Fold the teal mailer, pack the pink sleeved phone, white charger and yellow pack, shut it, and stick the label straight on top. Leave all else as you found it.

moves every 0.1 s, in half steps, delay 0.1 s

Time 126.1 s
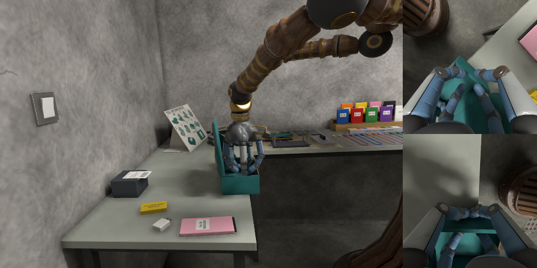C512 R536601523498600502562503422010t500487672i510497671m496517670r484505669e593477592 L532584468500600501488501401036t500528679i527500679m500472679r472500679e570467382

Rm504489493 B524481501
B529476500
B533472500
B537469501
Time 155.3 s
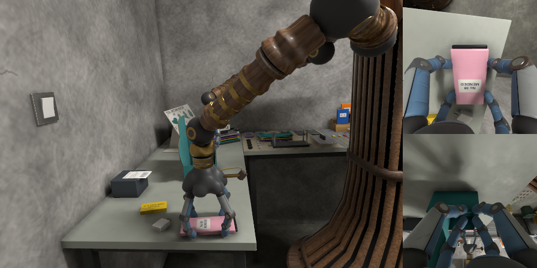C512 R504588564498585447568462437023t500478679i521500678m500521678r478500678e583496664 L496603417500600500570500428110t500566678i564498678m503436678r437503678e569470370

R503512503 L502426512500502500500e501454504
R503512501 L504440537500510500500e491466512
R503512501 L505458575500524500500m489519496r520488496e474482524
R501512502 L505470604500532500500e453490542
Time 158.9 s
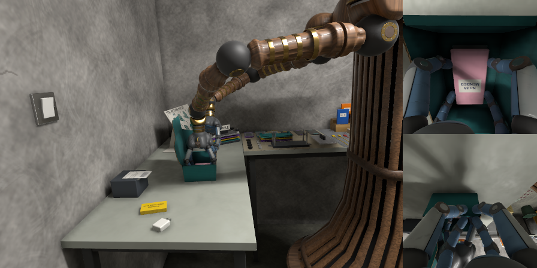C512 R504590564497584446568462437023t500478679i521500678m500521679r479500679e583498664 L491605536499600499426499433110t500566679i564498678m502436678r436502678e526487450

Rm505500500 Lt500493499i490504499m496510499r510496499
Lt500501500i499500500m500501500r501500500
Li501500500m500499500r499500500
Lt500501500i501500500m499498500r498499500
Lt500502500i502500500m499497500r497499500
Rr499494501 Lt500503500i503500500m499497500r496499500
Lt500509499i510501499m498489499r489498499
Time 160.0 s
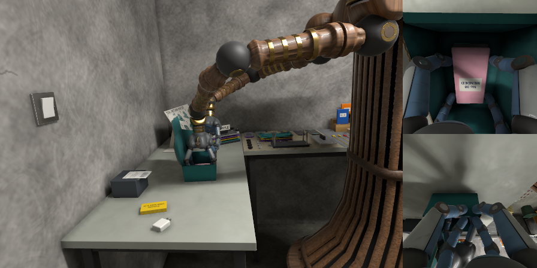C512 R504590564497584446568462437024t500478679i521500678m500522679r479500679e583498664 L491605536500600500426499433126t500574679i569502679m498429679r427499679e526487450

Lt500508499i515496498m503488499r490502499
Li516495498m504488499r490503499
Rm506500500 Lt500507499i517494498m505488499r490504499
L498498494t500507498i518494497
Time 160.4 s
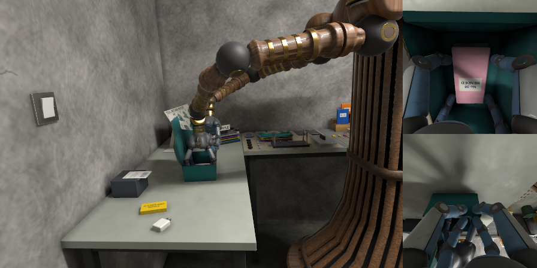C512 R504590564497584446568462437024t500478679i521500678m500522679r479500679e583498664 L491605536500600500426499433132t500577680i571504679m496426679r425497679e526487450

Li519493497m506487499r490505499
L499496490i520492497m507487499r489506499
L499492484i520492497
Rr499493501 L498486477t500508498i521491496m508487498r489507498
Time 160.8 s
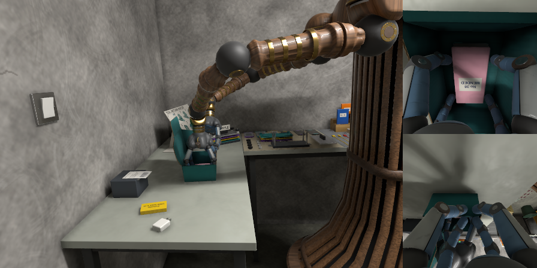C512 R504590564497584446568462437025t500478679i521500678m500522679r478501679e583498664 L491605536499600500426499433132t500576679i572504679m497425679r425496679e526487450

Rm506499500 L499484473i520490496m509488498r489508498
L498482469i519490496m510489498r490509498
Rr500491500 L498482469i518490497m511489498r490510499
Rm509497499 L497482473t500496500i499496500m506502500r503505500
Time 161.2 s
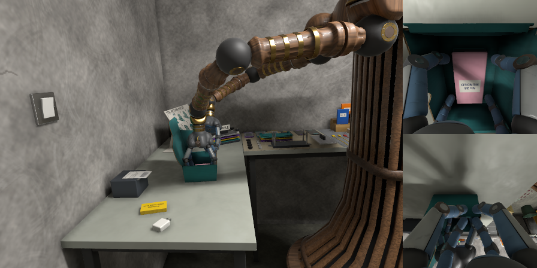C512 R504591564497584446568462437026t500478679i521500678m497524680r476503680e583498664 L490603532498600499426498433135t500578678i576502678m496423679r424496679e527485446

Rm509496499r502490499 L497486478t500489500i489498500m504511500r511504500e500494489
Rm510496499r503489498 L499488484t500487500i488499500m504512500r512504500e500496494
Rm511496498r504489498 L499492492t500488500i488501500m501512500r512501500
Rm511496498 L501496497t500489500i488501500m500512500r512500500
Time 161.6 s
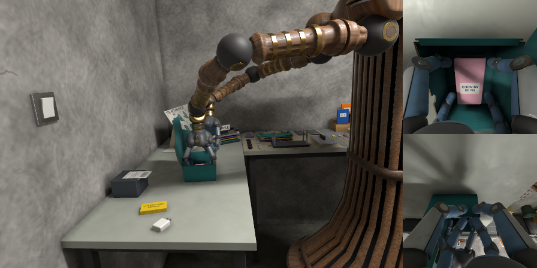C512 R504591563497584446568462437024t500478679i521500678m498522679r476500679e583498664 L490600528499600500426499433110t500564678i565500678m500434679r435500679e527483443

L500496500t500489500i488500500m500512500r512500500
Rr503491499 L500494500t500489500i489500500m500512500r512500500
Lt500498500i498500500m500503500r502500500
Rm510498499 L502496499t500491498i486500497m500515496r514500496
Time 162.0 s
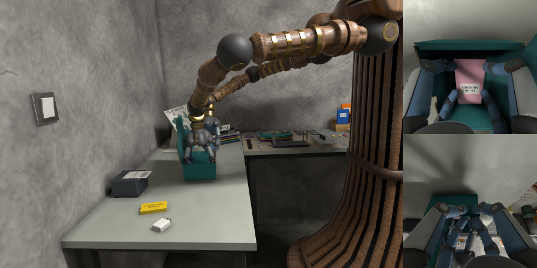C512 R504590564497584446568462437023t500478679i521500678m500521679r478499679e583498664 L490600529499600500426500433085t500551678i553500678m500447679r448500679e527482442

Lt500481494i472500491m500528490r528500490
Lt500474491i464500486m500536486r536500486
Lt500480493m500526490r526500490
Lt500515506i520500509m500480509r480500509
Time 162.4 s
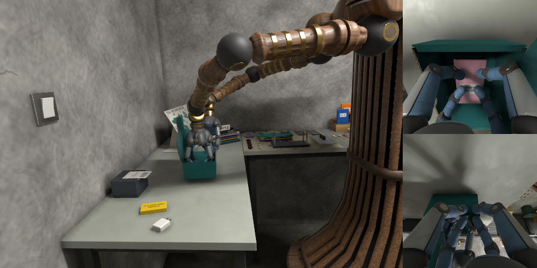C512 R504590564497584446568462437023t500478679i521500678m501521678r479499678e583498664 L490599529500600500426500433026t500527670i520500666m500480667r481500666e527482442

Lm500472512
Rm508499500r501493500 Lr475500509
L501500497i509500502
Rm508500500
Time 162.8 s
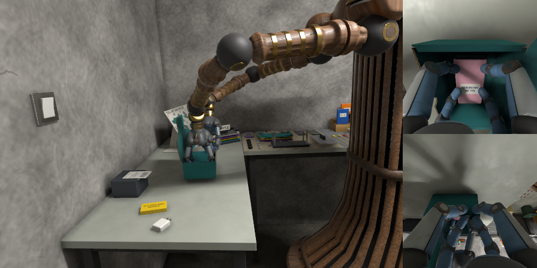C512 R504590564497584446568462437023t500478679i521500678m501521678r479499678e583498664 L490599529500600500426500433074t500547679i546500679m500454678r454500678e527482442

Rr501493500 L501500497
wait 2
R505508502 Lt500497500i497500500m500502500r502500500
R504504501r500493500 Lt500492500i491500500m500508500r508500500
R503502501r500494500 Lt500488500i488500500m500511500r511500500
R503498501m507501500 Lt500488500i488500500m500511500r512500500
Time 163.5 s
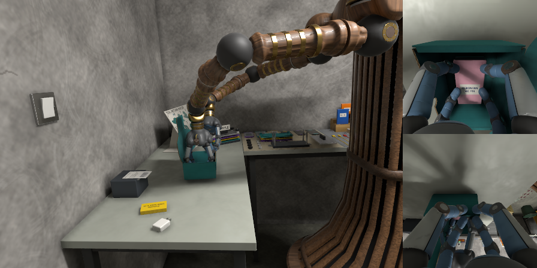C512 R504590564497584446568462437023t500478679i521500678m501521678r479499679e583498664 L490600528500600500426500433066t500542679i542500679m500457679r457500679e527482442

R503496501 Lt500498499i496500499m500504499r504500499
R504490501502500499500m504501501r500497500e495490498 Lt500494497i490500496m500510496r510500496
R507478508m502501501r500498500e499482503 L502488499t500498500i498500500m500503500r503500500
R510464516502500499500t500497500i503500500m502504501r497501500e505476509 L504476499t500497500i495500499m500504499r504500499
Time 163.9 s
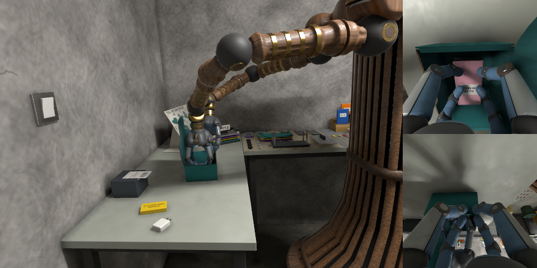C512 R504589564498585447567462437023t500478679i521500678m507521679r478495679e583495665 L490599529500600500425500433046t500533677i531500677m500468677r468500677e527482442

R512454528506500500500t500492500i508500500m495508500r492504500e508468512 L506456498t500494498i491500496m500508497r508500497
R513450542513500500500m493508500r492505500e509450514 L507438495t500491496i487500494m500512495r512500495
R511446562521500499500m494505500e503428509 L512432492t500500499i498500498m500502498r502500498
R512440576528500496500 L519438481500498500500t500516503i518500504m500483504r483500504
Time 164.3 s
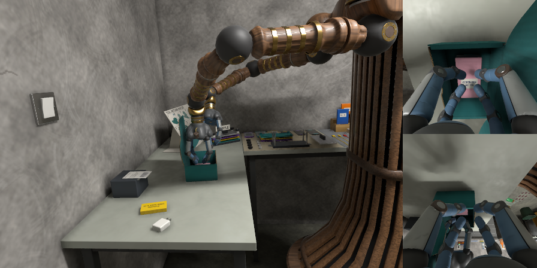C512 R506579573498588453567467434038t500471679i528500678m502528679r472499679e586482669 L491589528499600500426500433029t500526675i522500673m500477674r477500674e527474439

R512438583531498498500e505406502 L532450451500494500500t500526504i530500506m500471505r471500505
R510442577529498498500e503412497 L543464417499490498500t500521502i526500504m500476504r475500504e520462425
R508462546520500497500e498450494 L531478394499490498500e528472410
Re491488493 L509490385499492498500t500503500e532486409
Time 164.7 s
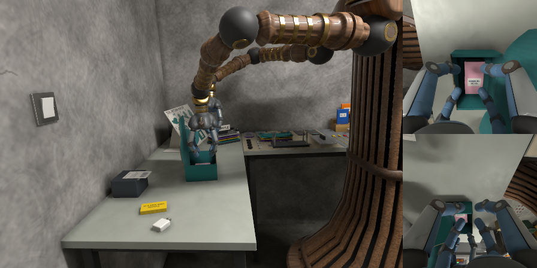C512 R508568590499596471567479429039t500471679i529500679m500529679r470500679e588467670 L497580518499600500428499430078t500550679i547500679m500453678r453500679e530467428

R499500498502498499500 L492500380499494498500m500498500e535494412
L486502380499494498500e538492419
L486500380500492500500e541492422
L486498380500492500500e542496426
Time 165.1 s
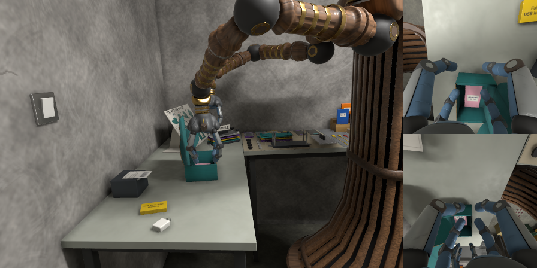C512 R508567591500597474567481429039t500471679i529500679m500529679r470500679e588465669 L496579493499600500432500426086t500553679i553500679m500448679r447500679e538463408

L478500383500492500500e539504436
L471508385500494500500e536508445
L458514392500494500500e525518462
L445518398497492499500e516528473
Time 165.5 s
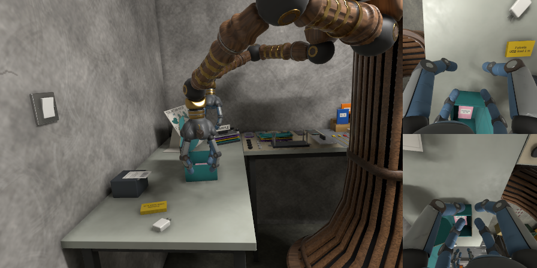C512 R508566591500597474567481429039t500471679i529500679m500529679r470500679e588465669 L490580464499600501437500422086t500553679i553500679m500447679r447500679e550463389

L437520403498492501500e509536482
L435522404500494500500e503536490
L433522405499494503500e501534496
L434522407499494503500e496538501
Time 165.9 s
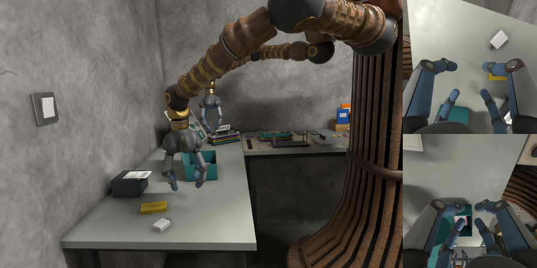C512 R508567591500597474567481429039t500471679i529500679m500529679r470500679e588465669 L477584444501600501441501420086t500553679i553500679m500447679r447500679e552468386

R503498501 L433522405499492503500e490546508
L437522412e488544513
L463512447499496503500
hold
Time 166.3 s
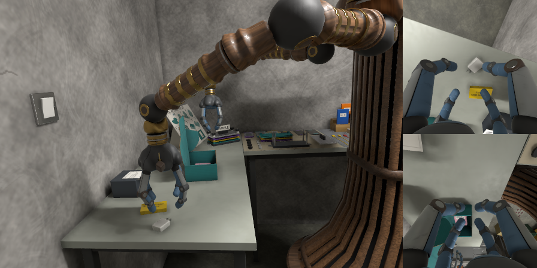C512 R508566591500597474567481429039t500471679i529500679m500529679r470500679e588464669 L462590422500600501445501417086t500553679i553500679m500447679r447500679e551477386

L501496504
hold
hold
hold
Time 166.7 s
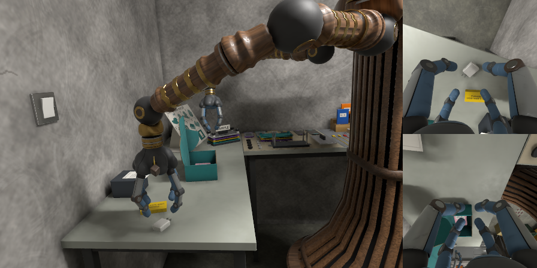C512 R508566591500597474567481429039t500471679i529500679m500529679r470500679e588464669 L461590421499600500445500416086t500553679i553500679m500447679r447500679e551477386

L501498502
L501498504
hold
hold
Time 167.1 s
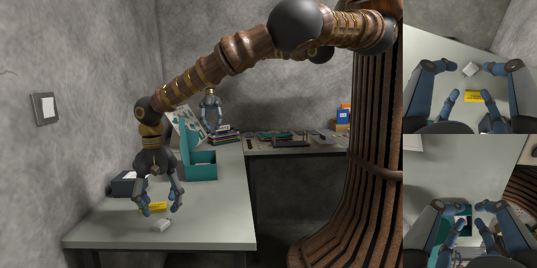C512 R508567591500597474567481429039t500471679i529500679m500529679r470500679e588464669 L461590422499600500445500416086t500553679i553500679m500447679r447500679e551477386

hold
L500530500
L500562500500498500500
R500500500 L501562502e483546523
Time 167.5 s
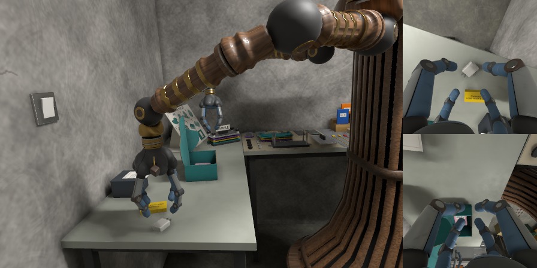C512 R508566591500597474567481429039t500471679i529500679m500529679r470500679e588464669 L461594422499600500445500416086t500553679i553500679m500447679r447500679e550482388

L500542500t500497500i497500500m500503500r503500500
L503530501t500495500i495500500m500505500r505500500
L505526502i495500500m500505500r505500500
L504516501t500495500i495500500m500505500r505500500
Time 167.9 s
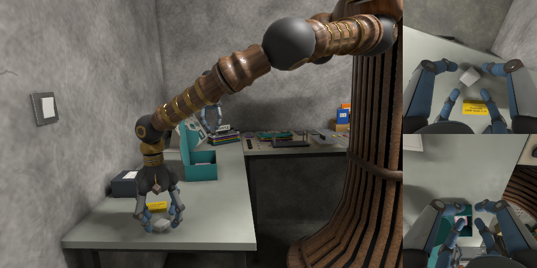C512 R508567591500597474567481429039t500471679i529500679m500529679r470500679e588465669 L460604422500600500446500416079t500549679i550500679m500451679r450500679e549487390

L502504499t500495500i495500500m500505500r505500500
Lt500495500i495500500m500505500r505500500
Lt500495500i495500500m500505500r505500500
Lt500495500i495500500m500505500r505500500
